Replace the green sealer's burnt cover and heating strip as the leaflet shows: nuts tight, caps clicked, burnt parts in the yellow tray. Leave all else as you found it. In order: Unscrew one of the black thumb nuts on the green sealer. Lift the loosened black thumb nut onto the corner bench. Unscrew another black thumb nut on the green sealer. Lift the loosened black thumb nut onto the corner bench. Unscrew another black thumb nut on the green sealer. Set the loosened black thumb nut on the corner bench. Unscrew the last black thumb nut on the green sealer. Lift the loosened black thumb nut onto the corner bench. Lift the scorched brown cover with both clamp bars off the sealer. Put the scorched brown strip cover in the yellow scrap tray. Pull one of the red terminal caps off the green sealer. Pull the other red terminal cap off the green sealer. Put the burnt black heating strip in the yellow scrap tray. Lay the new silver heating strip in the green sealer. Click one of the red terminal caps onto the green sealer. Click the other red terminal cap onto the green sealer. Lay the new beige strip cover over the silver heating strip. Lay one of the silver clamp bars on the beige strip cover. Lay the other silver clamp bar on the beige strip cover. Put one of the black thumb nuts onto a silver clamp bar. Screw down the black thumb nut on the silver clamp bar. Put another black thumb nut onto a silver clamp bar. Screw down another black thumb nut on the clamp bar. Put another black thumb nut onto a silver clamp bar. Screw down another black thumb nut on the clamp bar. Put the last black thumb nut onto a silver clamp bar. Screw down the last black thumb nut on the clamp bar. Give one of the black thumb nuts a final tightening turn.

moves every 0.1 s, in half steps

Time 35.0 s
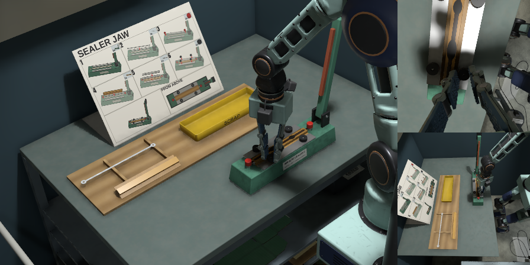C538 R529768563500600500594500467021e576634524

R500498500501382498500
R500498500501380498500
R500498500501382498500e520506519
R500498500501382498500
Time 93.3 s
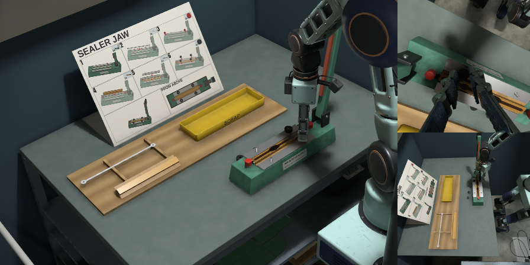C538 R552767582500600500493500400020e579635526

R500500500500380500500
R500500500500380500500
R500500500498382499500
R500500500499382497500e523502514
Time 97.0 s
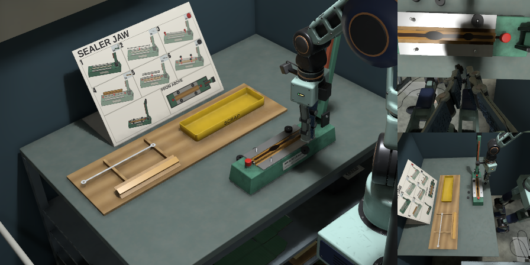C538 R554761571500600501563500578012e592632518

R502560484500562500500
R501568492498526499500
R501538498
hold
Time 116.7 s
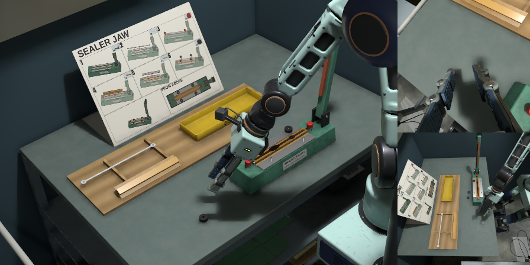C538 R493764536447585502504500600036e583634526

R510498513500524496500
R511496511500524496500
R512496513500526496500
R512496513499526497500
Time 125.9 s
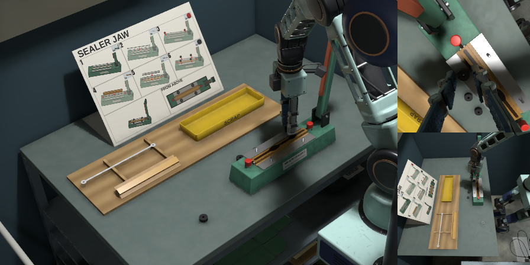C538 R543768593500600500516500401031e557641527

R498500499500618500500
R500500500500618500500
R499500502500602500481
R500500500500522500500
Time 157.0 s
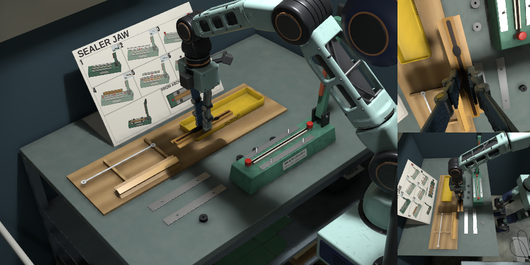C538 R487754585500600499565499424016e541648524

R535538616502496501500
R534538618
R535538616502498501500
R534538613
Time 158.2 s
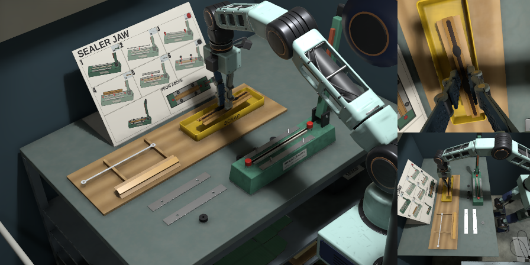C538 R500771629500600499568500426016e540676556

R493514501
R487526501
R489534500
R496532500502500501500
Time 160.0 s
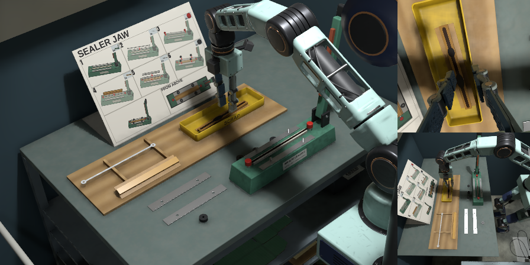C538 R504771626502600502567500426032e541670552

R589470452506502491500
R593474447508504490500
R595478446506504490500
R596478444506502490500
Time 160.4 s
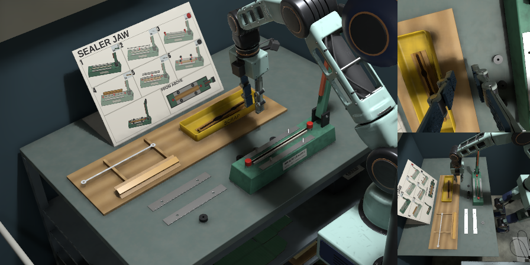C538 R524765615508599508566501425032e548652539

R595478446506502490500
R593478447506504490500
R592482449506504490500
R587486451506504490500
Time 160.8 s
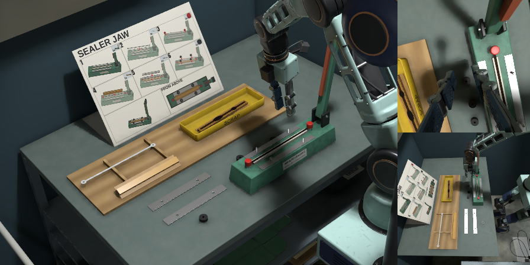C538 R542761605514598513564501423032e557641526

R576490456505504489500
R556498469503502493500
R535506482502502494500
R516506492
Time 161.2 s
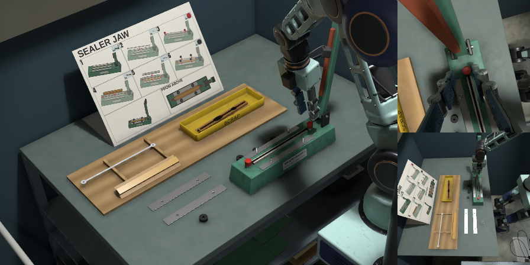C538 R557760596519597517563501422032e562636519

hold
hold
R500520500
R500536500
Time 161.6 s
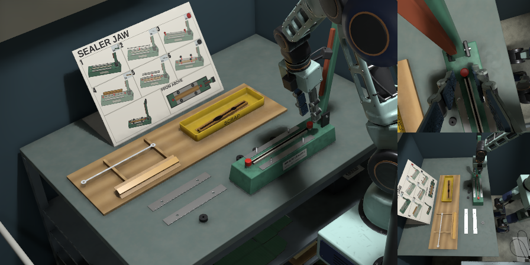C538 R558760595520597517563500422032e561637520

R500538500
R500526500
R500514500
hold
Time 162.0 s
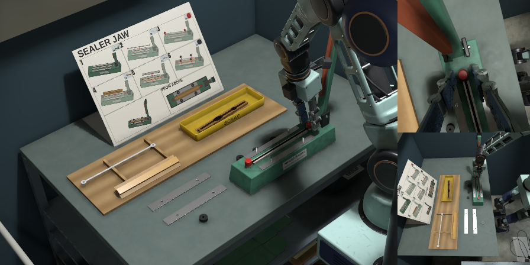C538 R558768595520597516563500422032e558639523

hold
R500500500500500500476
hold
hold
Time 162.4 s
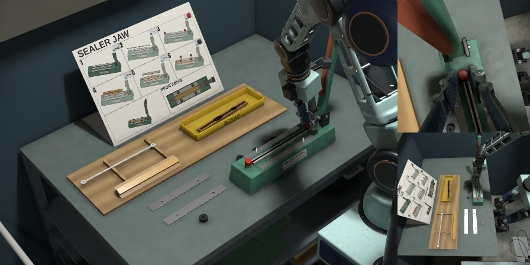C538 R558768595520597516563500422025e558639523

hold
hold
hold
hold
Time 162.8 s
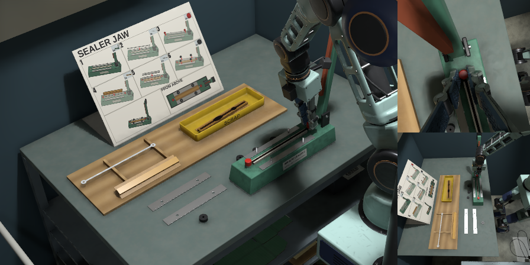C538 R558768596520597516563500422017e558639523

hold
R501496498
R501492498
R501488498
R498488499
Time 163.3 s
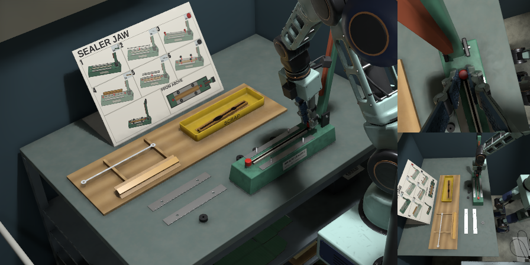C538 R558766595520597517563500422017e559638522

R498490499
R500492500
hold
hold
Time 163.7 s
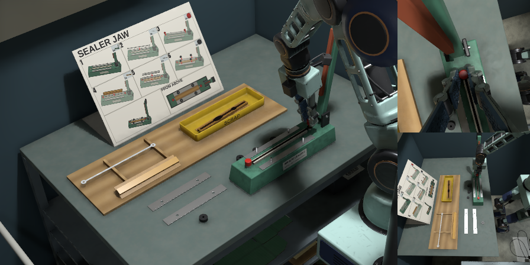C538 R558765595520597516563500422017e559638521

R497498501
R490480509
R476462521
R450466542
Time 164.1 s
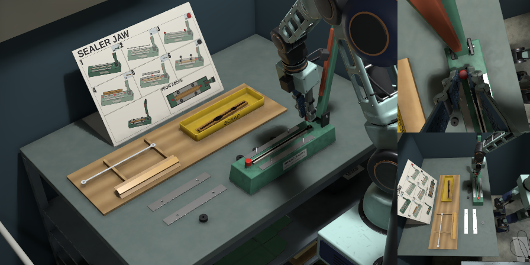C538 R555761597520597516563500422017e560637521

R430488560
R424526564
R436556556
R456578538
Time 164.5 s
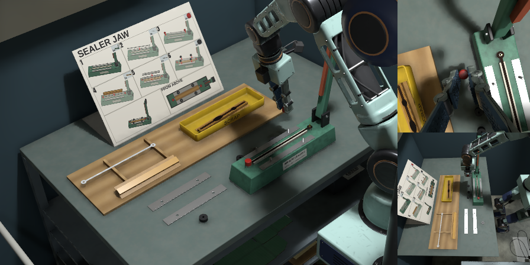C538 R540764610521596515562499422017e549647531

R475588524
R489576511
R497556503
R500538500
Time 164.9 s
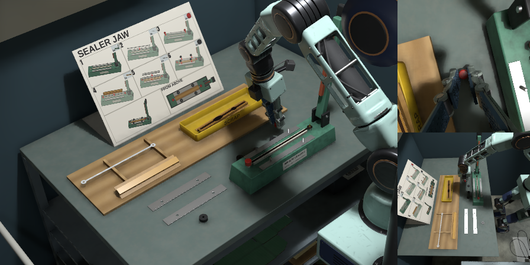C538 R537779613521597516562499422017e542656538

R500524500
R501514498
R501506498500500500515
hold
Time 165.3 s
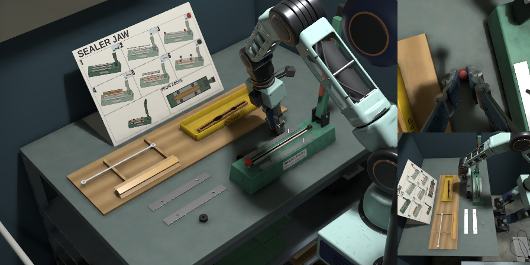C538 R537784613520597516563500422020e541658539

hold
hold
hold
hold
R500488500
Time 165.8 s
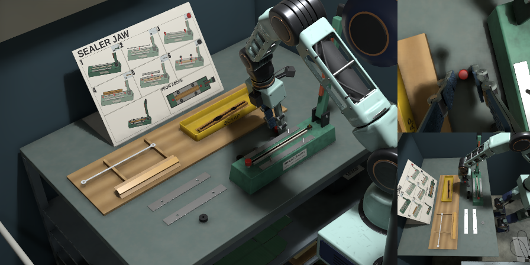C538 R537784613520597516563500422032e541658539

R500474500
R500450496
R496430490
R486416471497500503500
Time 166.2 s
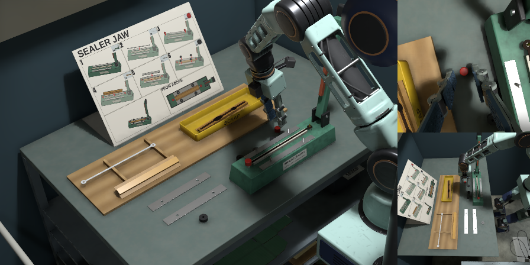C538 R536774612520597516563500422032e544652535

R478416448493500506500
R470432425493500508500
R462454409492500510500
R455476399489500511500
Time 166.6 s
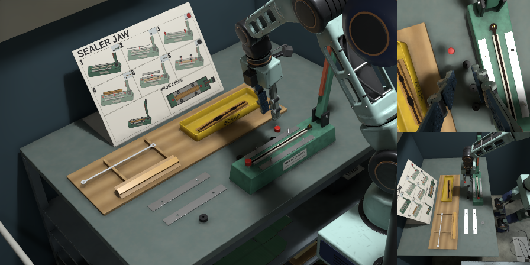C538 R530759597514598512563501422032e552642523

R454492395489500511500
R455500393489500511500
R454500395489500511500
R459502405489500511500
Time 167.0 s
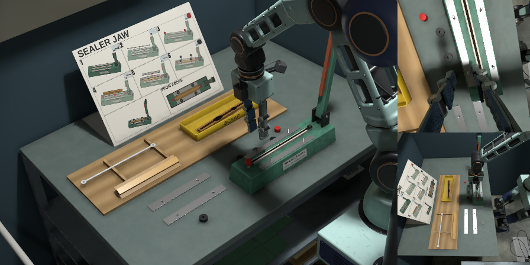C538 R520758575506600506563501422032e557636513

R461506415489500511500
R473512439493500508500
R483514463
R492510482497500501500
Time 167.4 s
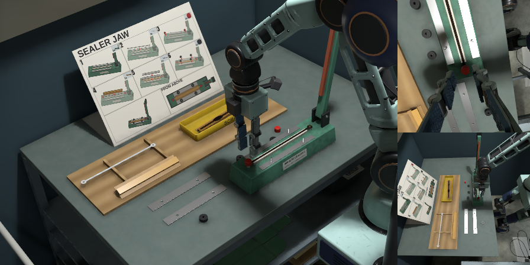C538 R514760561501600501563500422032e560635510

hold
hold
hold
R502520501
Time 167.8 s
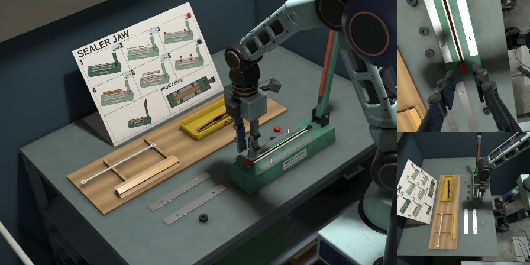C538 R514760560500600500563500422032e559635510

R504536502
R502536501
R500526500499500502500
R500514500
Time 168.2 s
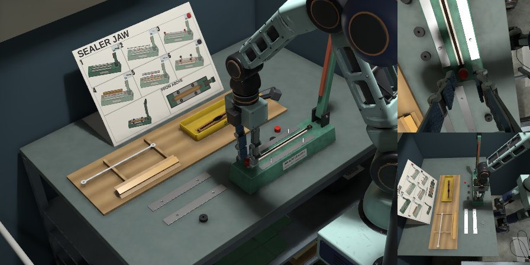C538 R514767560500600500563500422032e556637512

hold
hold
R499500502500500500477
hold
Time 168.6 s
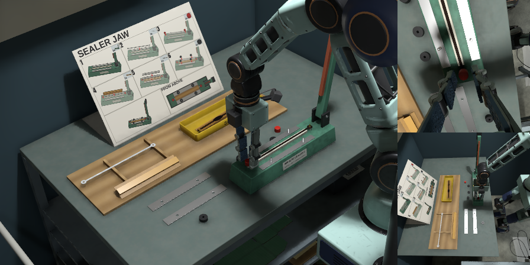C538 R514768560500600500563500422025e556637513

R500500500
hold
hold
hold
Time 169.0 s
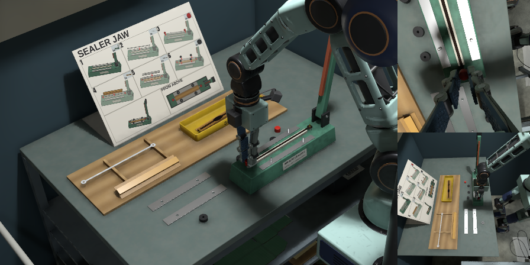C538 R514768560500600500563500422017e555637513

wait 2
R500498500
R500492500
R500488500
R500486500
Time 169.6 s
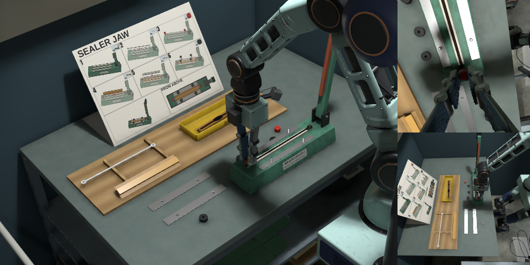C538 R514766560500600500563500422017e556636512

R500490500
R500494500
hold
hold
R497496501
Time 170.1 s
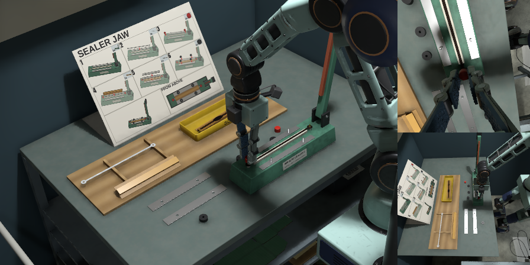C538 R514765560500600500563500422017e557636512

R493480508
R482464518
R458468539
R437488559
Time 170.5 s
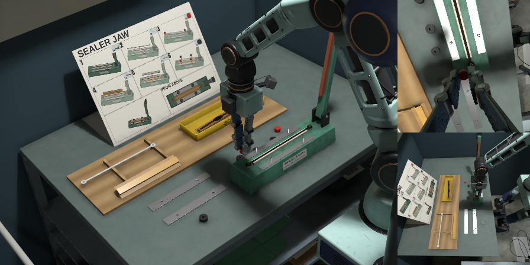C538 R509759565500600500563500422017e556637512

R434528562
R444560553
R464582535
R482584518
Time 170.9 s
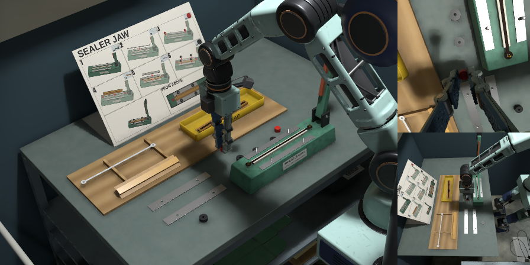C538 R498770576501600499563499422017e542647523

R493572508e475530529
R497552503e486520523
R500536500
R501524498
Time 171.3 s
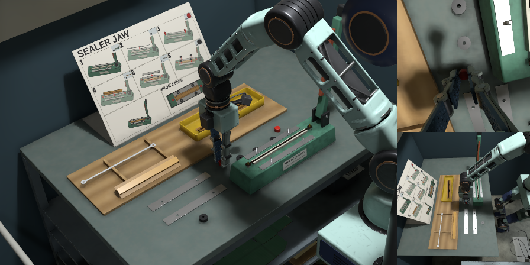C538 R497782577500600500563500422017e538653528

R501514498
R501506498500500500515
R500502500
hold
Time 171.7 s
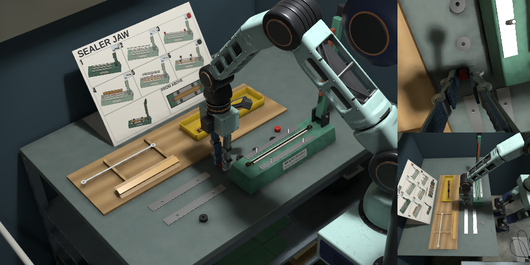C538 R497784577500600500563500422027e537653528

hold
hold
hold
R500488500
R500474500500500500494
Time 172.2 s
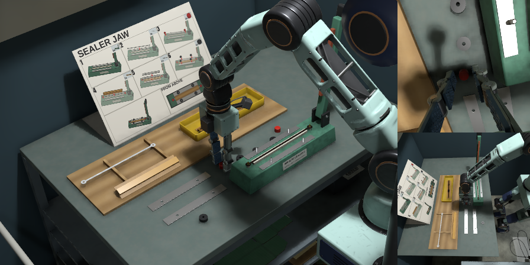C538 R497784577500600500563500422032e537653528

R501452498
R501432498
R506414496
R516408487
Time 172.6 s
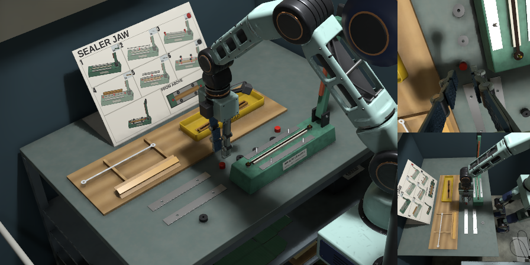C538 R497770577499600500563500422026e543647523

R538430464
R560466442
R567490437
R557504445
